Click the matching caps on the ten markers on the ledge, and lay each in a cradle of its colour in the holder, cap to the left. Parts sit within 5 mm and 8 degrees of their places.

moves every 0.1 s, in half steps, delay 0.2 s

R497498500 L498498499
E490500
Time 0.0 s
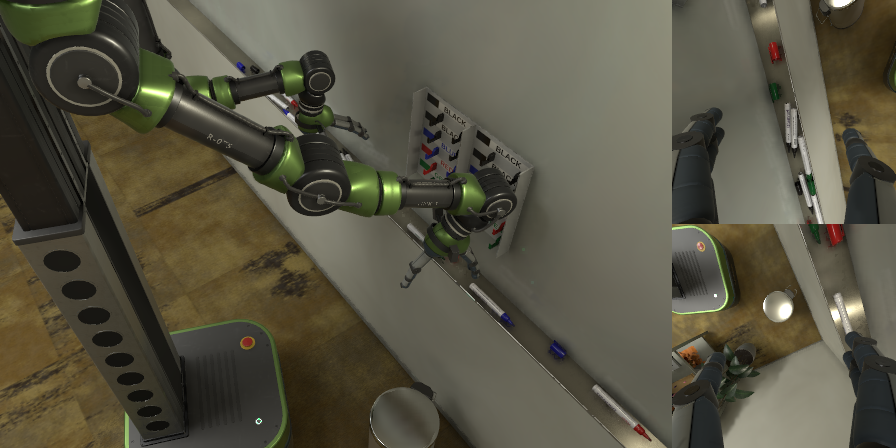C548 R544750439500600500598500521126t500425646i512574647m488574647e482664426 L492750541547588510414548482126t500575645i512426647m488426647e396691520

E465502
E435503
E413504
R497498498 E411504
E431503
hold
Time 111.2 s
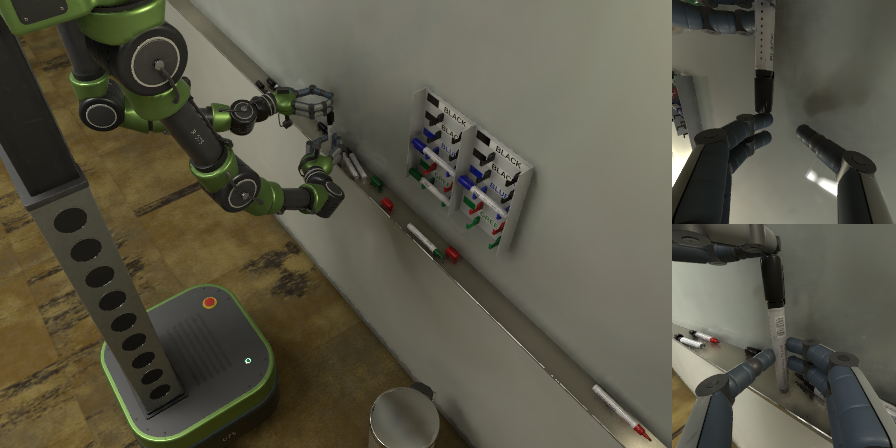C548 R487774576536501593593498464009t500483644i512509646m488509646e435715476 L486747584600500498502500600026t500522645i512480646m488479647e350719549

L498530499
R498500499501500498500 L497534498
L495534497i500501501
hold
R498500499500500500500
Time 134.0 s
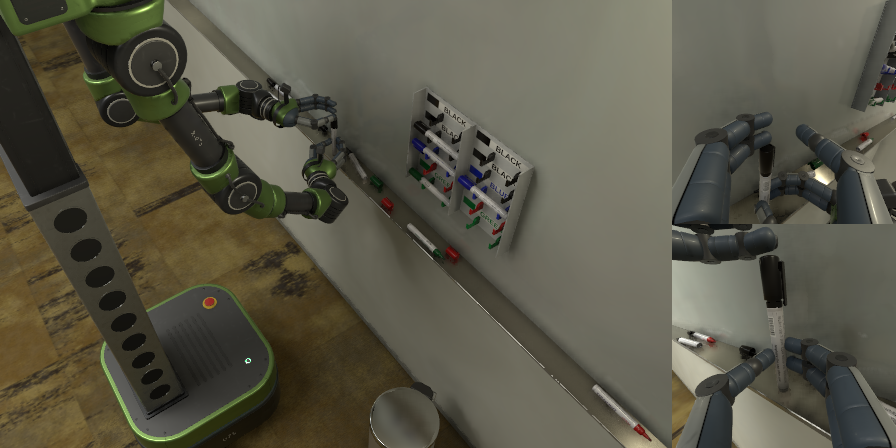C548 R490774572536500593593498464009t500482644i512508647m488508646e436715475 L488746569600500498498499400026t500522646i512479647m488479646e358719552

L498520499
L498526499m500499501
L497530498
L497532498
hold
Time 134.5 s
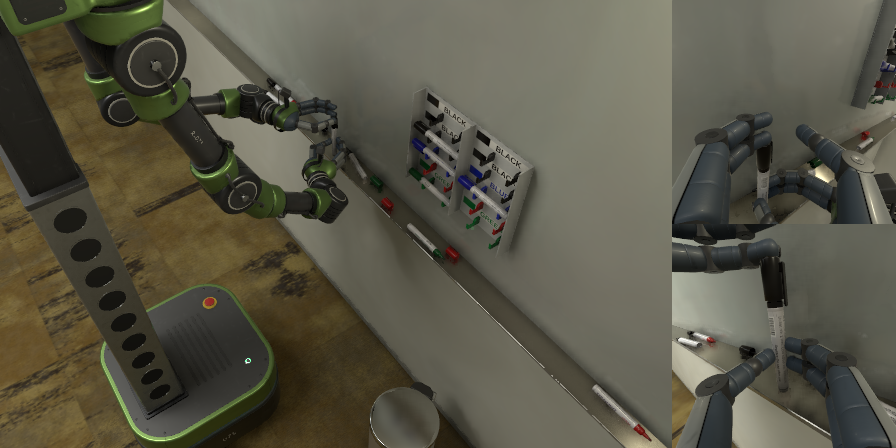C548 R490774572536500593593498464009t500483644i512509647m488508646e436715475 L488748569600498498498500400025t500522646i512479647m488480646e360719553

hold
hold
L482508497t500504500i500496500m500495501
L467490499t500506500i500494500m500491501
R498498499 L451482505498500506500m500490501
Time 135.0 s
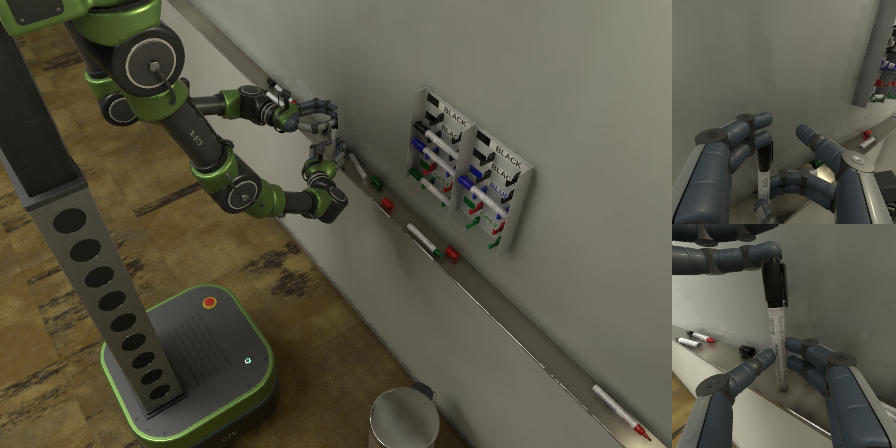C548 R490774572536500593593498464009t500483644i512508647m488508646e437715475 L487748569600498498498502400029t500524646i512478647m488478647e360719553

R502492497 L440480512504496508500m500492500
R504480488499502497500 L436486522516494511500m500496499
R510464475498504492500 L435496531525490517500m500501499
R519446455494508484500 L441506540533490523500m500503500
R529434433493510475500 L447512546538488526500m500503500
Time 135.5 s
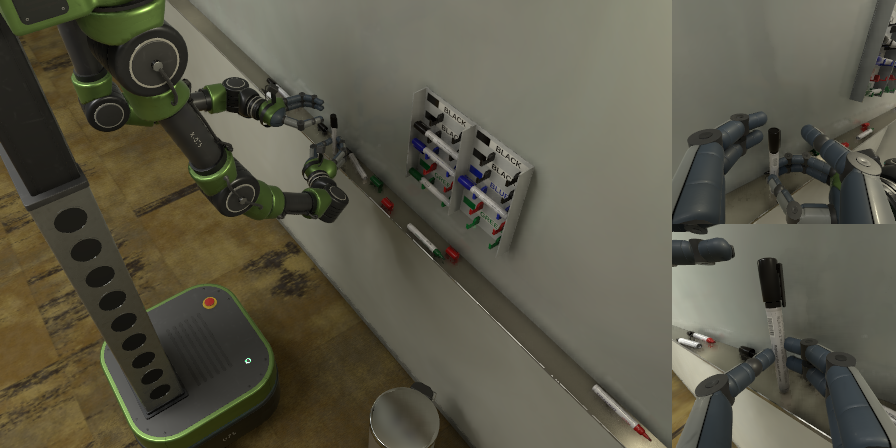C548 R491772571537500593593497463009t500482644i512508647m488508646e433716472 L476746573600505501501508400039t500528646i512473647m488470647e348719547

R542426407488514468500 L452514552540490530500
R552424390487516462500 L455518554540490530500
R556424380485518458500 L457520558542492531500
R560426378483518457500 L456522560540492530500
R562426378481520458500 L457524563541494533500
